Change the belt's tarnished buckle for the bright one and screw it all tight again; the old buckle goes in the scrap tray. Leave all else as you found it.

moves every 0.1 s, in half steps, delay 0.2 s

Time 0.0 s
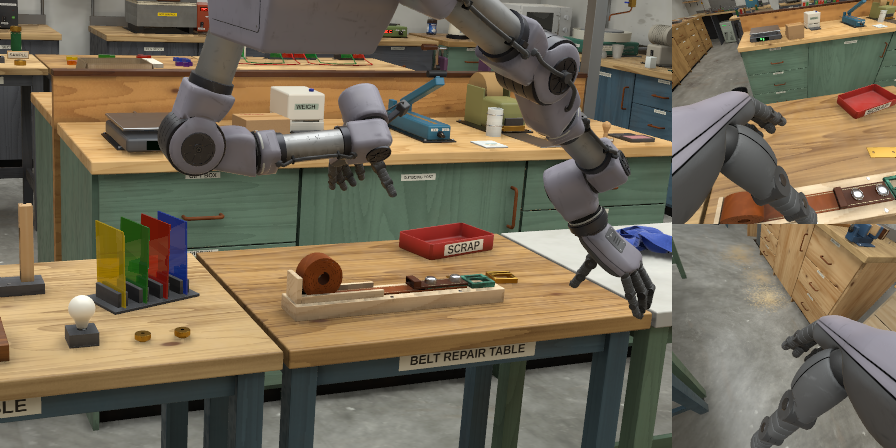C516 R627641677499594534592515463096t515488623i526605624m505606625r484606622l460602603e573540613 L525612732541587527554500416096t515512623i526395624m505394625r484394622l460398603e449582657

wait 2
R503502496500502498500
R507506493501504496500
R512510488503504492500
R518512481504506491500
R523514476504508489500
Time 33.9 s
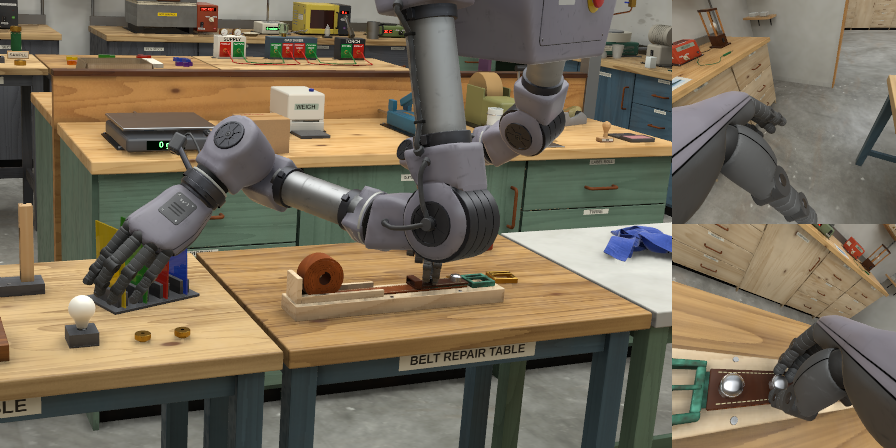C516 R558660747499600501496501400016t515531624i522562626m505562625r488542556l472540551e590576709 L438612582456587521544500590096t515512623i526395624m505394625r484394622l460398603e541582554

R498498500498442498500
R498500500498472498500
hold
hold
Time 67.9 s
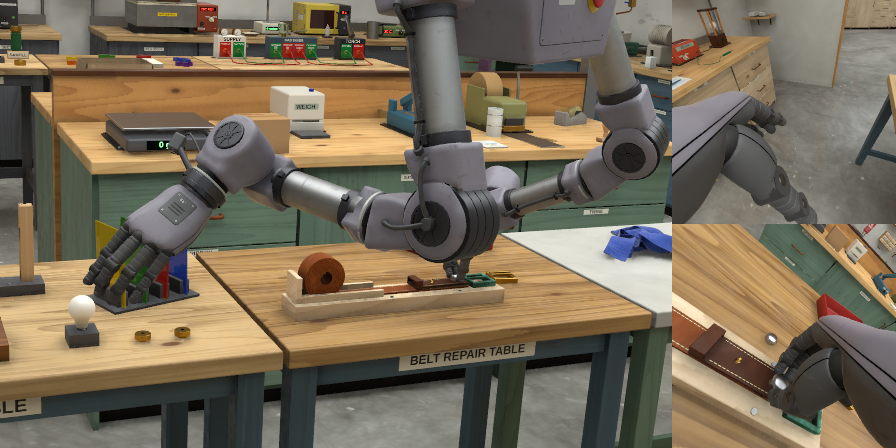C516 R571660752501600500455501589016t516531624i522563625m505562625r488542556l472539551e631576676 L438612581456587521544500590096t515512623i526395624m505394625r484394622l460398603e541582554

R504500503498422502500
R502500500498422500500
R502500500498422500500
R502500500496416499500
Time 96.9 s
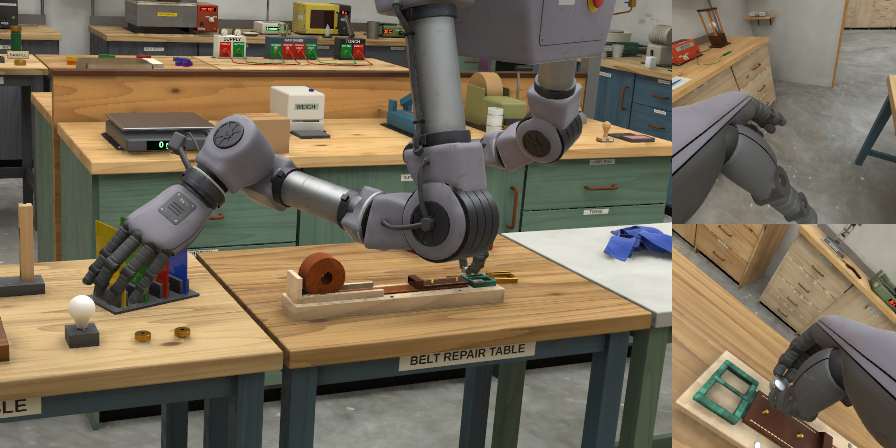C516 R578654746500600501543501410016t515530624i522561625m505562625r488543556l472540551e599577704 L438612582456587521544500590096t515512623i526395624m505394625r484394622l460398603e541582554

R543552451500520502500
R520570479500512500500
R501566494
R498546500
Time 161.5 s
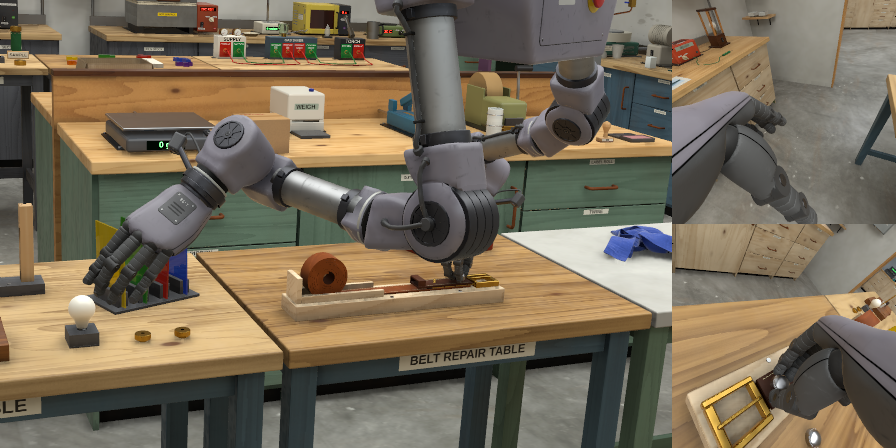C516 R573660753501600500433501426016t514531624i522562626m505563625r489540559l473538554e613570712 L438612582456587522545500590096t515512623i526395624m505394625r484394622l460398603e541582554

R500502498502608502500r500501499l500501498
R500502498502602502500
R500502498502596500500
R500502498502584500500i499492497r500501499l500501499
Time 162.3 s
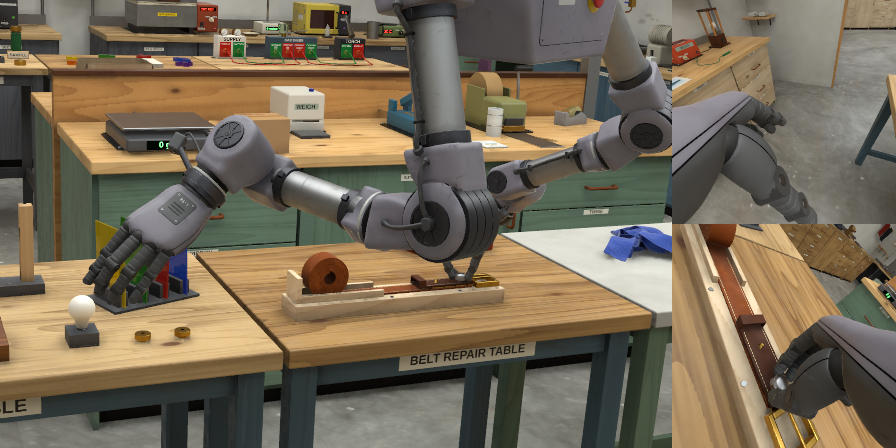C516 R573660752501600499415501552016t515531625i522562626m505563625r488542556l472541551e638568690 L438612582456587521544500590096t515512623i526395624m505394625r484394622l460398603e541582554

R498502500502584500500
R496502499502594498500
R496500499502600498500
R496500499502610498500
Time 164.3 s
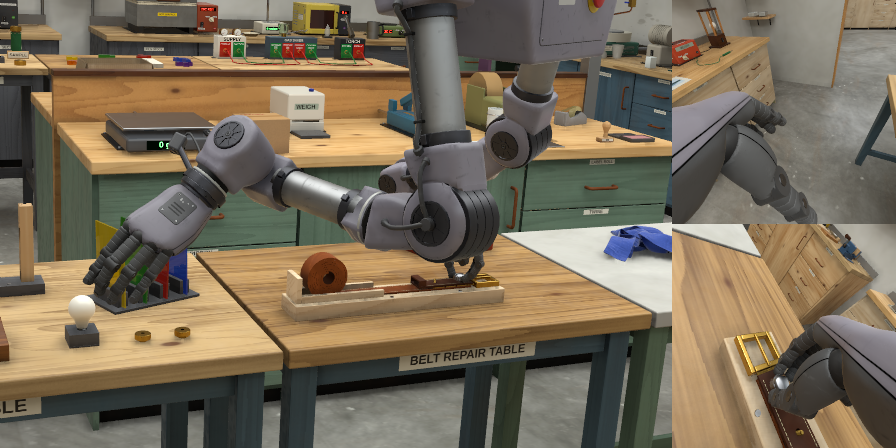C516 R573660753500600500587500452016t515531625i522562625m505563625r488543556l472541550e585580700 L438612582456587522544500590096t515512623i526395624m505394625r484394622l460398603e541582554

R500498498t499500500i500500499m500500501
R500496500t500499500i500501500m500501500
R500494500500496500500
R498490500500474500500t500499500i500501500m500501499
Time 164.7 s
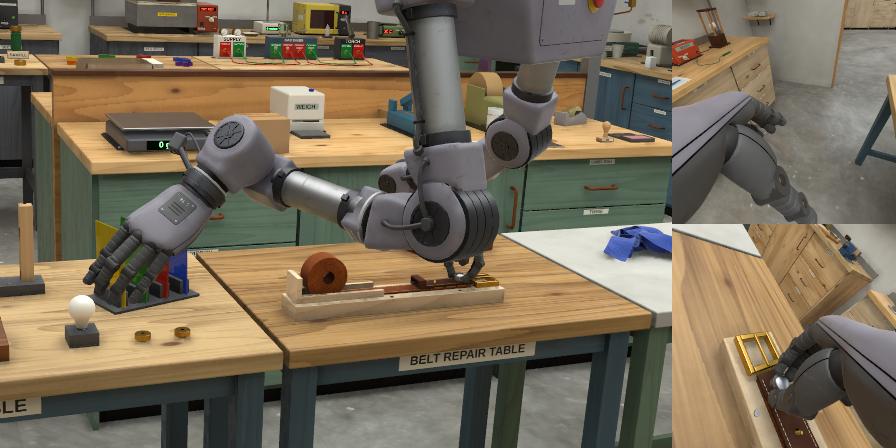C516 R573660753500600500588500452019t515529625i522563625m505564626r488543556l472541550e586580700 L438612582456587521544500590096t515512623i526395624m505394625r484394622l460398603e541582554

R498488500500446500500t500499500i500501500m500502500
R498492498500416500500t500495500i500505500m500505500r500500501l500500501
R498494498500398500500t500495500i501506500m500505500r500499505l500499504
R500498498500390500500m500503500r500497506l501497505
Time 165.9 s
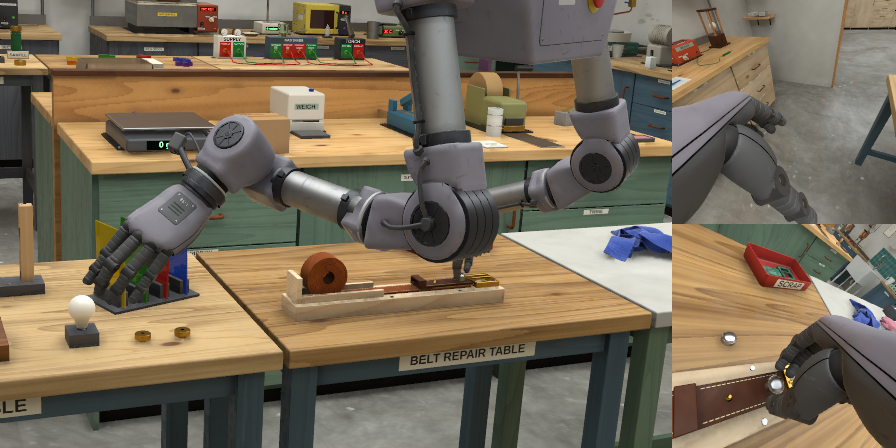C516 R572657752501600500522500598031t515524625i523570625m505569625r489540566l473538559e616582672 L438612582456587521545500590096t515512623i526395624m505394625r484394622l460398603e541582554

R500498500499396504500
R502498500499402504500
R502498502500412502500
R502500502500420502500
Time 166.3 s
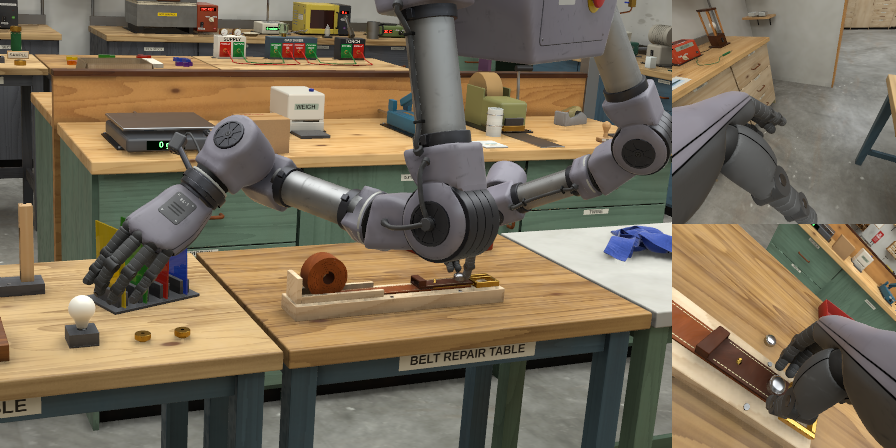C516 R573657752501600500448501586031t515524625i523570625m505569625r489540566l473538560e633575676 L438612582456587522545500590096t515512623i526395624m505394625r484394622l460398603e541582554

R502500502498420502500
R502498502498420502500
R500498502498418502500
R500498502498412500500
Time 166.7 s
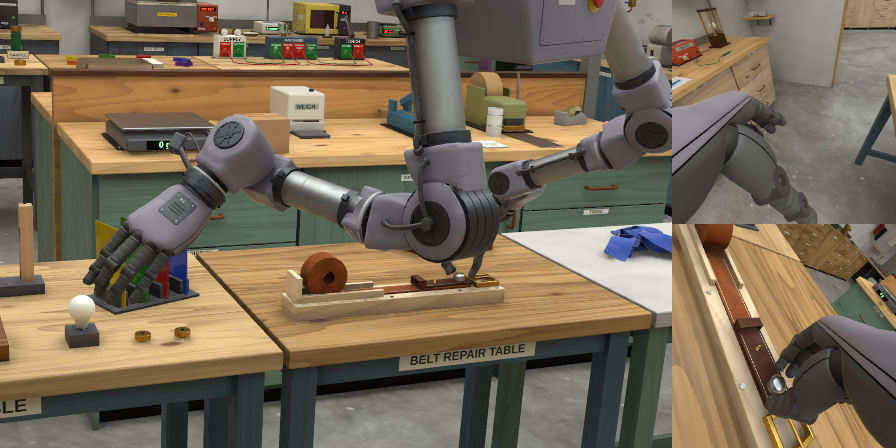C516 R573658752501600501409501542031t515524625i523570625m505569625r489540566l473538560e640567688 L438612582456587522545500590096t515512623i526395624m505394625r484394622l460398603e541582554

R498496502498404502500
R497496504498396502500
R497496504496390501500
R498496502496390499500
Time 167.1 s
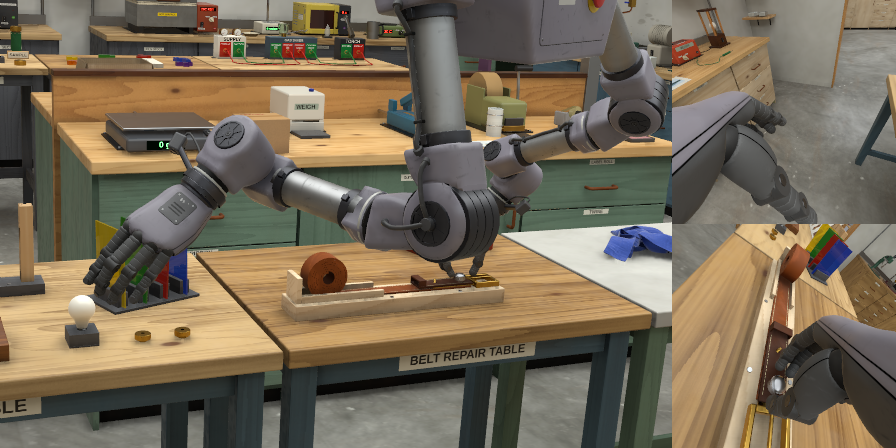C516 R574658752501600502402501478031t515524625i523570625m505569625r489540566l473538560e636563703 L438612582456587521544500590096t515512623i526395624m505394625r484394622l460398603e541582554

R498498502496386499500
R498498502498386500500
R498498502498388498500
R498502502499388496500
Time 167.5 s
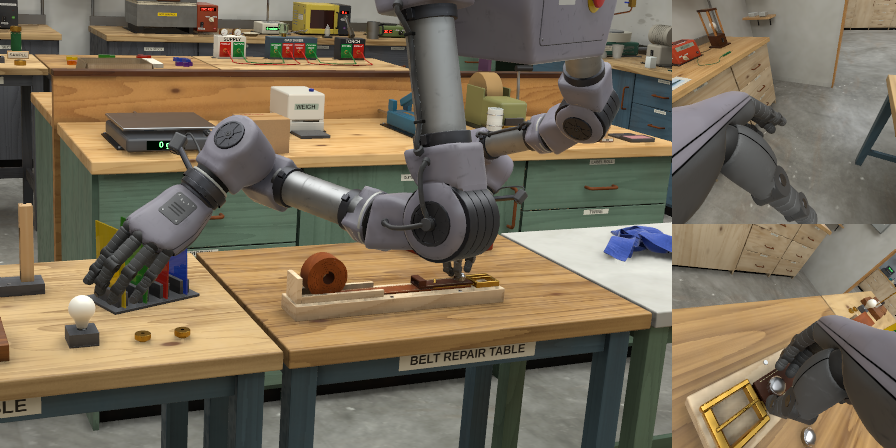C516 R573658753499600501447500415031t515524625i523570625m505569625r489540566l473538560e617569712 L438612582456587521544500590096t515512623i526395624m505394625r484394622l460398603e541582554

R496506501499390496500
R496508499498404498500
R498506498498424498500
R498504500500452498500
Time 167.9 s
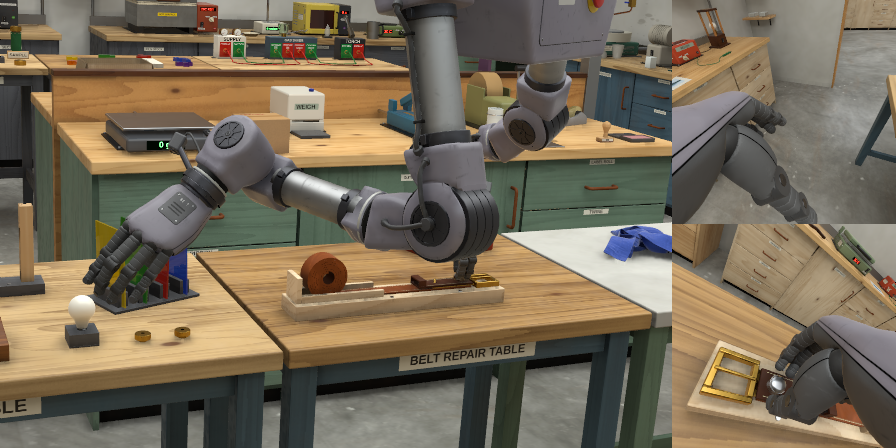C516 R573658753499600500522501402031t515524625i523570625m505569625r489540566l473538560e595574712 L438612582456587521544500590096t515512623i526395624m505394625r484394622l460398603e541582554

hold
hold
R502500500500500498500
hold
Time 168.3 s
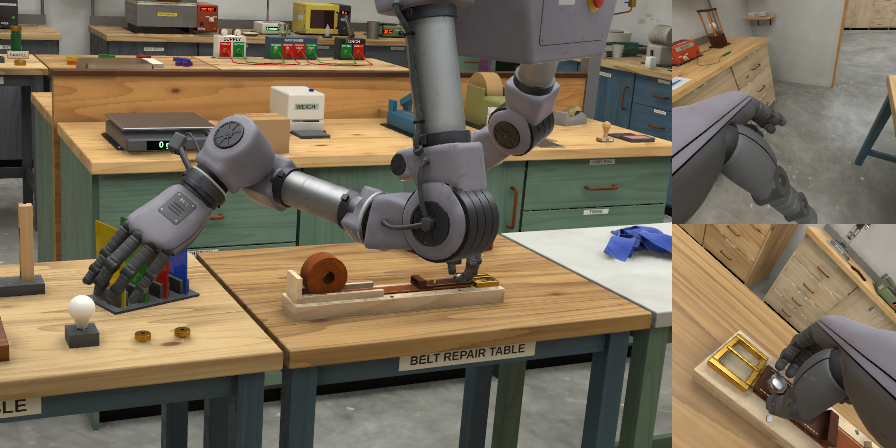C516 R573659753499600500549501413031t515524625i523570625m505569625r489540566l473538560e588576709 L438612582456587521544500590096t515512623i526395624m505394625r484394622l460398603e541582554

hold
R500502502t500503500i500499500m500499500
R500504502t500506500i500495500m500495500
Rt500506500
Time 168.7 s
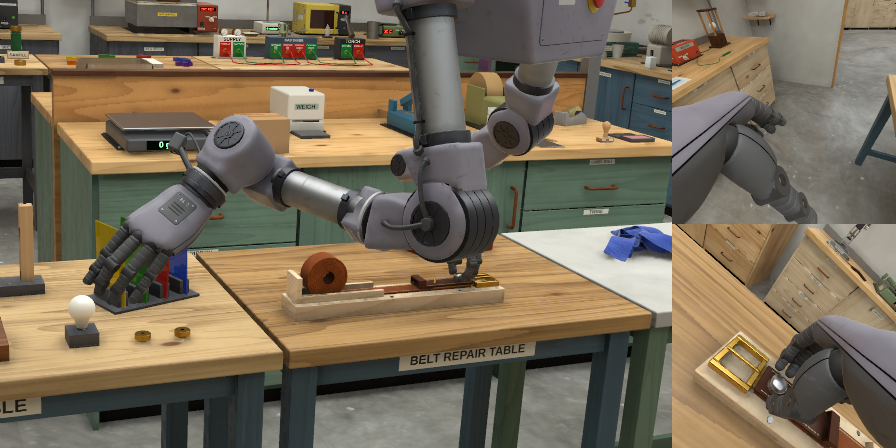C516 R573659753500600500549500413031t515524625i523570625m505569625r489540566l473538560e587576709 L438612582456587521544500590096t515512623i526395624m505394625r484394622l460398603e541582554

Rt500506500i500495500m500495500
Rt500505500i500495500m500495500
Rt500501500i499495500m500498500
Rt501504498i500498499
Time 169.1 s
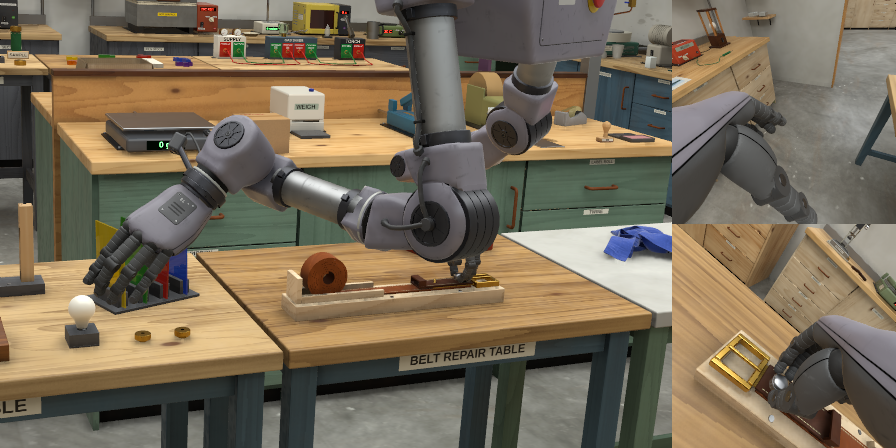C516 R573660753500600500549500413019t515530625i522565626m505564625r489540566l473538560e587575709 L438612582456587521544500590096t515512623i526395624m505394625r484394622l460398603e541582554

R500500500500506500500t501510497i500497498m500497498r500500498l500500498
R500500500500528500500t502515495i500495498m500494497r500500497
R500500500500554500500i500494498r500500497l500500497
R502500500500582500500t501512497r500500497
R502500500500602500500i499493498r500500497l500500498
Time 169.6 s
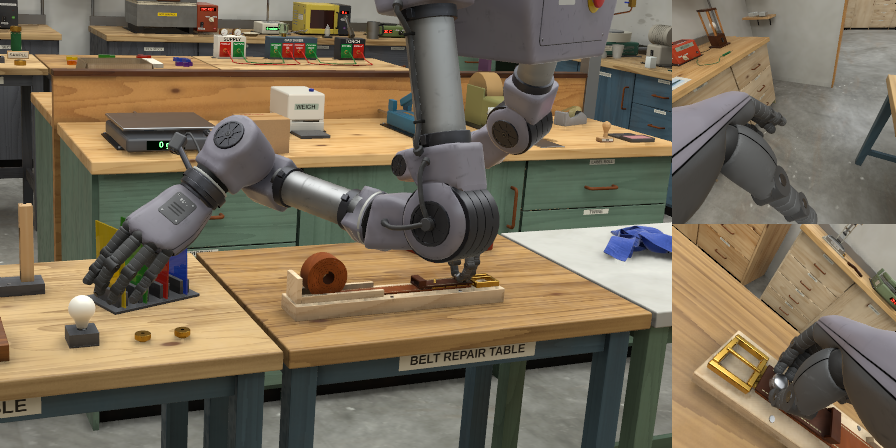C516 R573660753500600500542500409017t515532624i522564625m505563625r489540564l473538558e587575710 L438612582456587521544500590096t515512623i526395624m505394625r484394622l460398603e541582554

R502500500500612500500r500500497l500500498
R502500498500614502500
R502500498500612502500r500501497l500501498
R502500498500614502500
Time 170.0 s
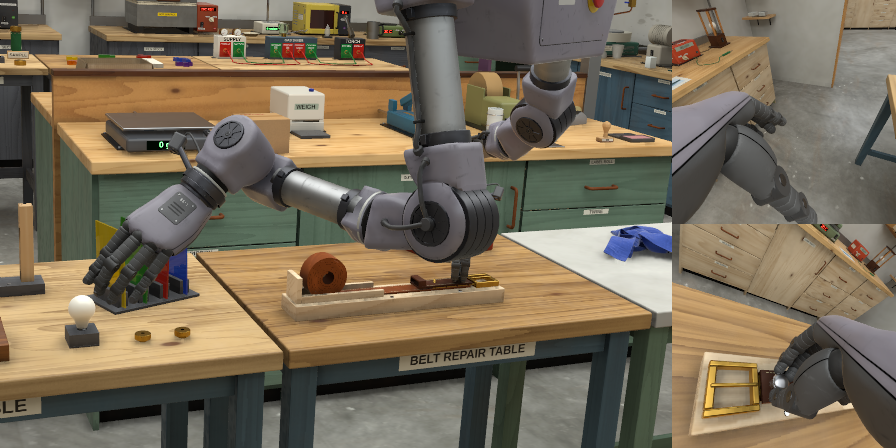C516 R573660753501600500467501406016t514532624i522564625m505563625r489540560l473538555e606571713 L438612582456587522545500590096t515512623i526395624m505394625r484394622l460398603e541582554

R500500498502612502500t502512496r500501498l500501498
R500500498502614502500
R500500498502608502500r500501499l500501498
R500500498502604502500
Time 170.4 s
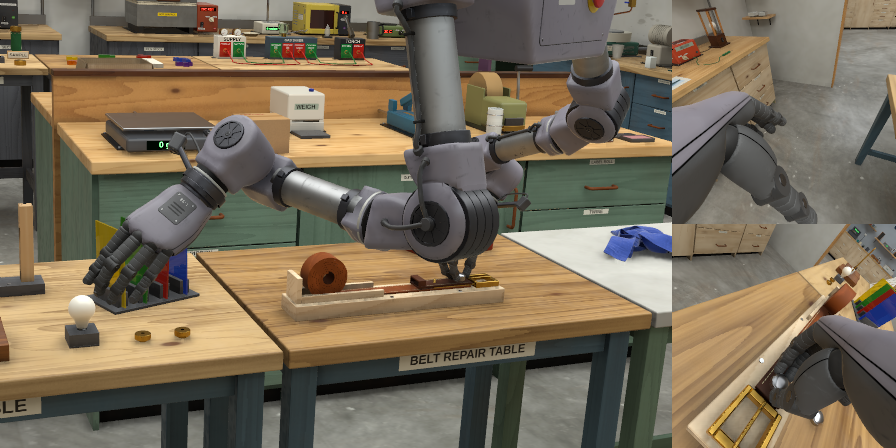C516 R573660753502600500414501449016t514532624i522563625m505563625r488541557l473539553e624568709 L438612582456587522545500590096t515512623i526395624m505394625r484394622l460398603e541582554

R498500498502594500500
R498500498502584500500
R496500497504578501500
R498500500504576501500
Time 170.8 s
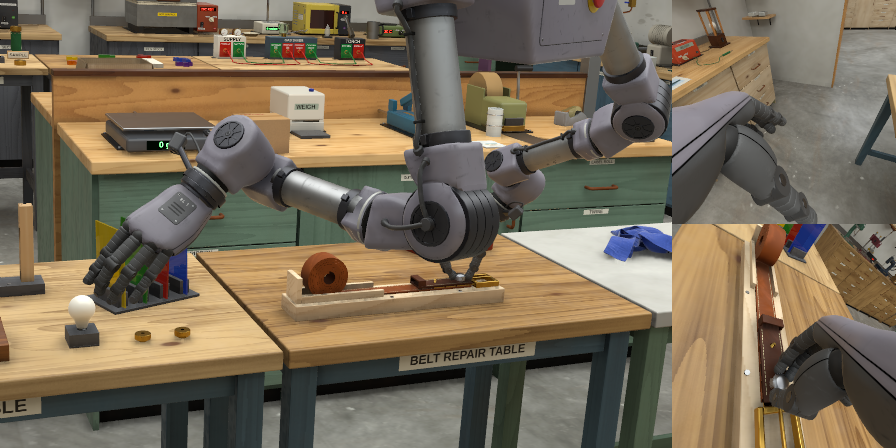C516 R573660752501600499402502520016t514532624i522563625m505563625r488542556l472540551e638565698 L438612582456587522545500590096t515512623i526395624m505394625r484394622l460398603e541582554

R496498499504580501500
R496498499504578501500
R496500499504584501500
R496500499502592498500
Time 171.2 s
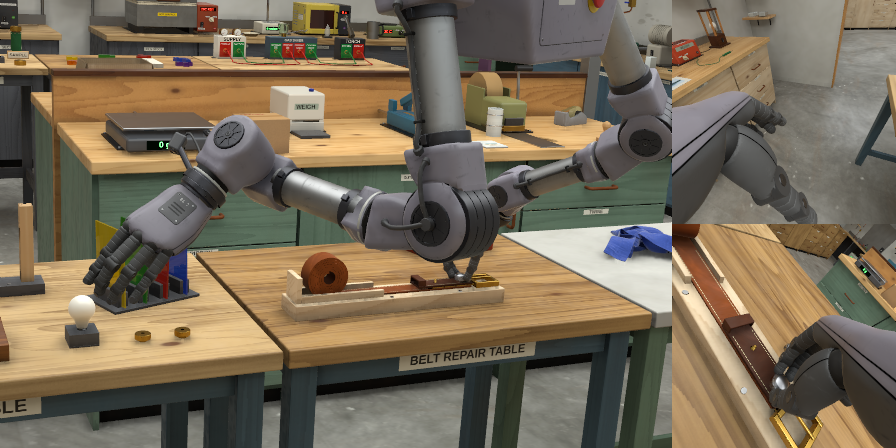C516 R573660752500600498428501569016t514532624i522563625m505563625r488542556l472540551e636571683 L438612582456587521544500590096t515512623i526395624m505394625r484394622l460398603e541582554

R496500501502600498500
R495498503502608498500
R497498504502612498500
R498498502502612498500
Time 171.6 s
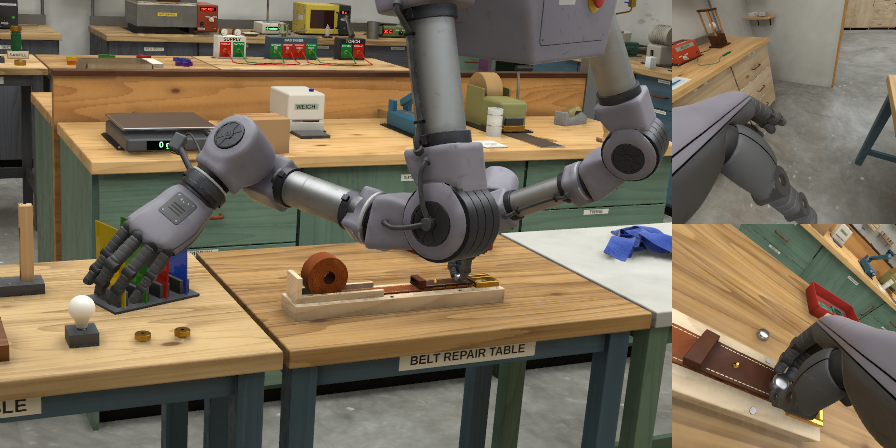C516 R573660752500600499484501599016t514532624i522563625m505563625r488542556l472540551e627578673 L438612582456587521544500590096t515512623i526395624m505394625r484394622l460398603e541582554

R498498502500612498500t503512497r500501499
R498498502500616498500
R497498504499616496500
R498498502499612496500
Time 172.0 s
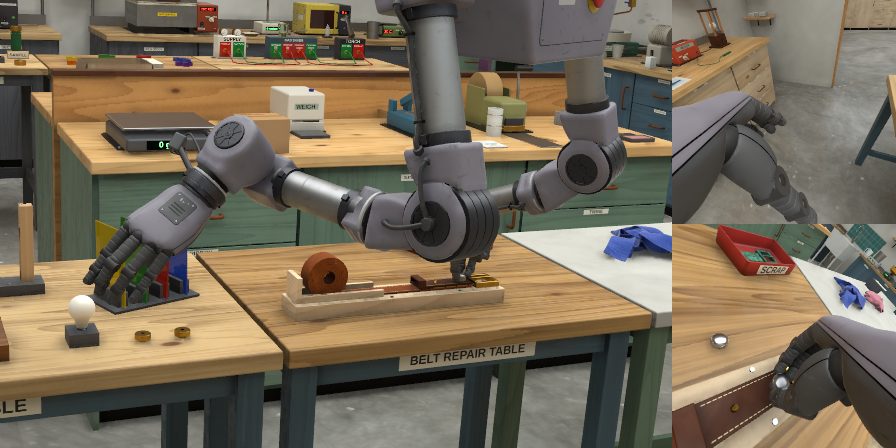C516 R573660753499600500559501581016t514532624i522563625m505563625r488542556l472540551e609584674 L438612582456587521544500590096t515512623i526395624m505394625r484394622l460398603e541582554

R500498502498614498500
R500498500498614498500
R500498500498604498500
R500498500498584498500
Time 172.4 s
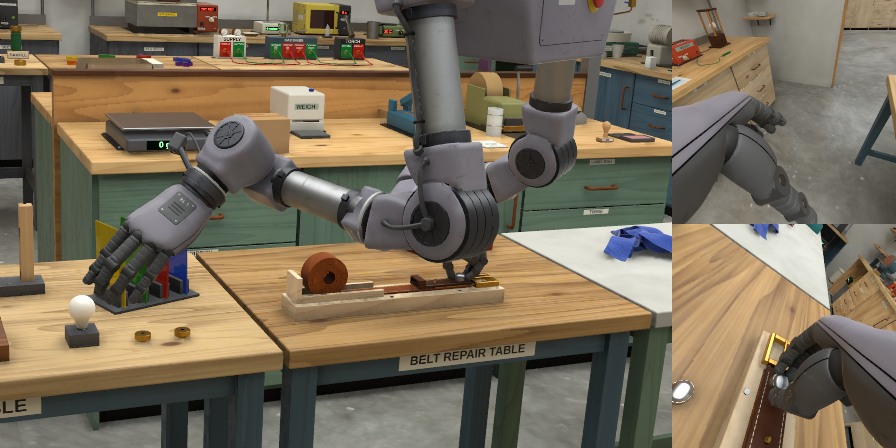C516 R572660753499600501599501513016t515532624i522563625m505563625r488543556l472540551e592584686 L438612582456587521544500590096t515512623i526395624m505394625r484394622l460398603e541582554

R502498500498554500500
R500498500498524500500
hold
hold
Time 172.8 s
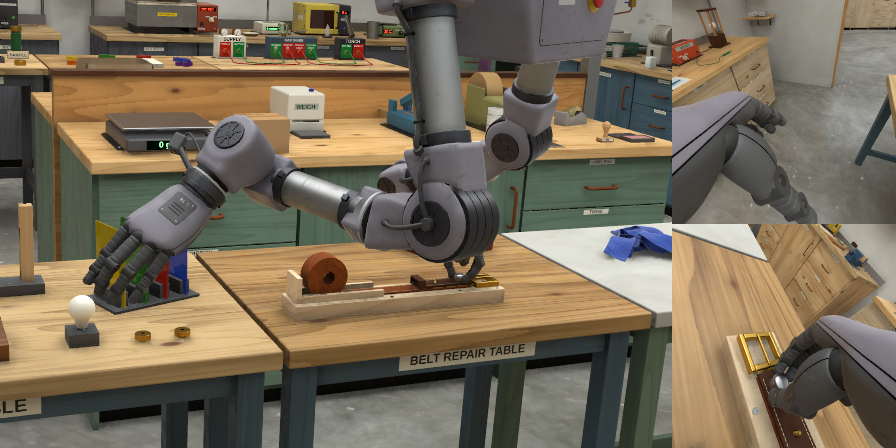C516 R573660753500600500589500454016t515532624i522563625m505563625r488543556l472540551e585580699 L438612582456587522545500590096t515512623i526395624m505394625r484394622l460398603e541582554

R500498500500500500500
hold
Rt501509498i500496499m500496499
R500498502t500503500i500499500m500499500
R500496502t500499500i500501500m500500499
R500494502m500500499
R500494500500494500500t500499500m500501500
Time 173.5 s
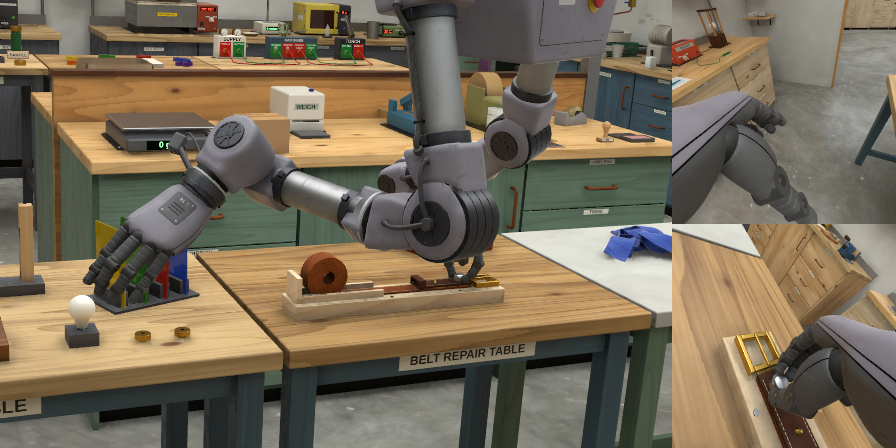C516 R573660753500600500588500452017t515531625i522564625m505564625r488543556l472540551e585580700 L438612582456587521544500590096t515512623i526395624m505394625r484394622l460398603e541582554

R500490500500470500500t500499500i500501500
R498490498500442500500t500497500i500504500m500504500
R498492498500414500500t500494500i500505500m500505500r500498504l500499503
R498496498500398500500i500503500r500499505l501498505
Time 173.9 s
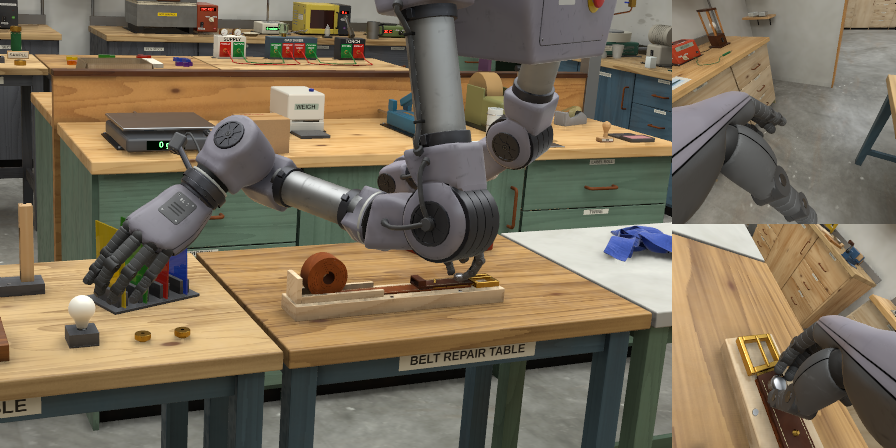C516 R573658753500600500591500459020t515530625i522565625m505565625r488543556l472540551e586581698 L438612582456587522544500590096t515512623i526395624m505394625r484394622l460398603e541582554

R500498498500390500500r500499506l501498506
R500500498500388500500r500499506l500499505
R500500498502388500500
R500500498502386500500r500499503
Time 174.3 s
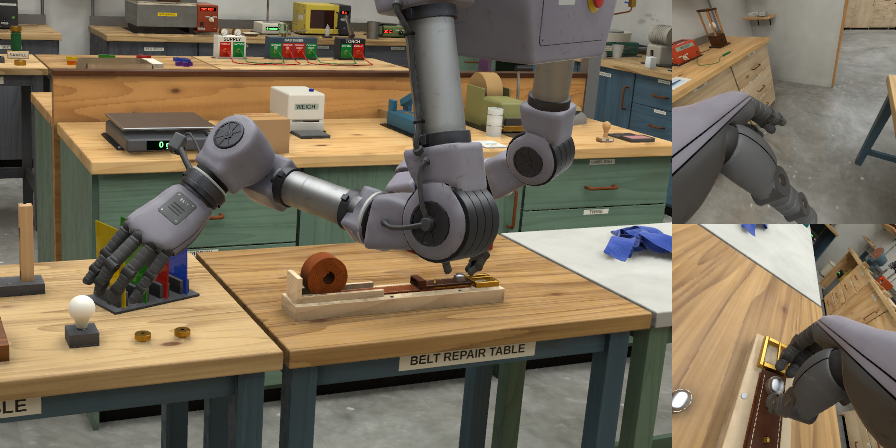C516 R572657753500600499597500526030t515524625i522569625m505570625r488542561l473538556e595585684 L438612582456587521544500590096t515512623i526395624m505394625r484394622l460398603e541582554

R501502496502386502500
R500502498500386502500
R502500500500386502500
R500498500500386502500
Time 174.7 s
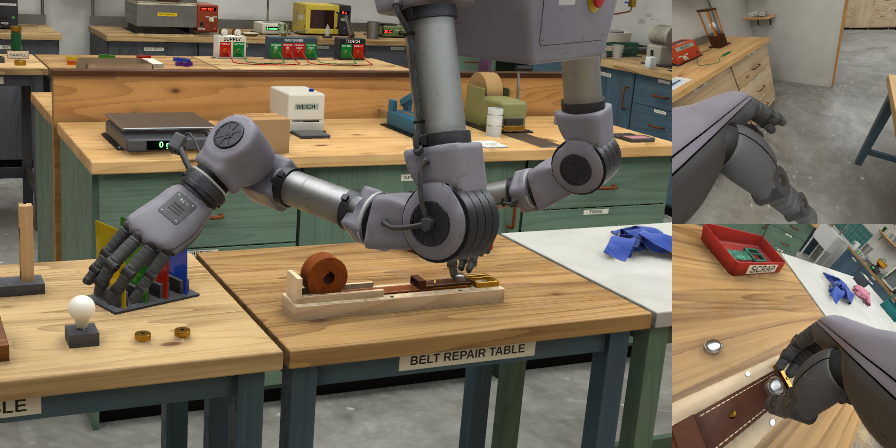C516 R572657752501600499549500587030t515524625i522569625m505570625r489540565l473538559e612584673 L438612582456587521544500590096t515512623i526395624m505394625r484394622l460398603e541582554

R502498498499388504500
R502500498499394504500
R502500500499406504500
R500498502500414502500
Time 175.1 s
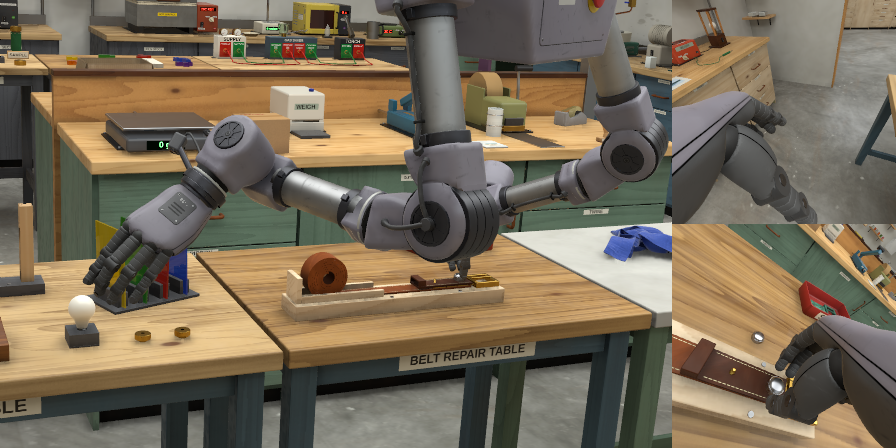C516 R572657752502600499471501596030t515524625i522569625m505570625r489540566l473538559e630576674 L438612582456587522545500590096t515512623i526395624m505394625r484394622l460398603e541582554

R501498504500418502500
R502500502500420502500
R502498502498420502500
R500498502498416502500
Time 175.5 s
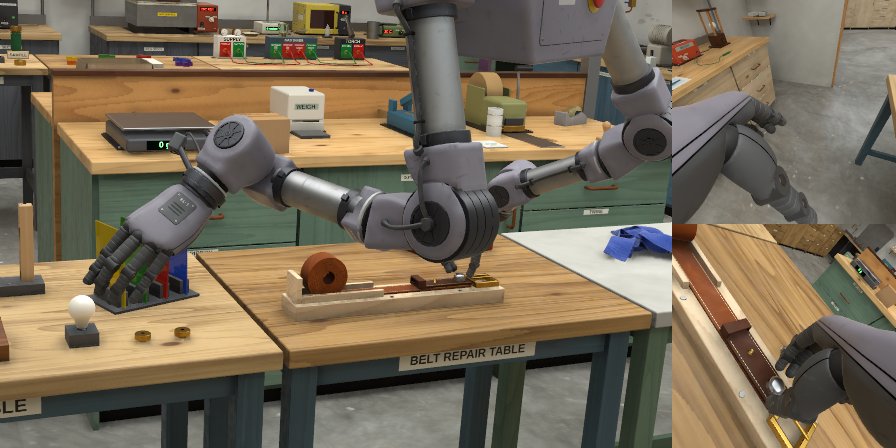C516 R573657752501600500420501560030t515524625i522569625m505570625r489540566l473538559e639569685 L438612582456587522545500590096t515512623i526395624m505394625r484394622l460398603e541582554

R499498504498408502500
R500496502498404502500
R498496502496396501500
R497496504496390499500
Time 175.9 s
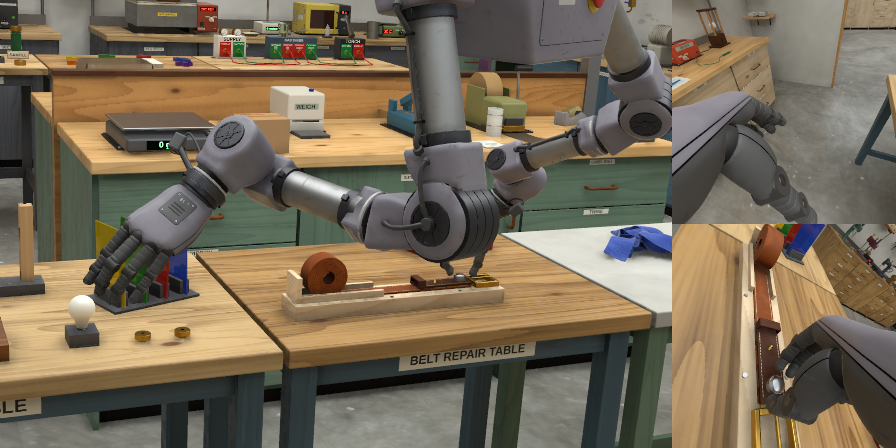C516 R574658752501600501400501504030t515524625i522569625m505570625r489540566l473538559e639563700 L438612582456587522545500590096t515512623i526395624m505394625r484394622l460398603e541582554

R495498503496386499500
R498498502496388499500
R498498500496386499500
R498498502498384500500
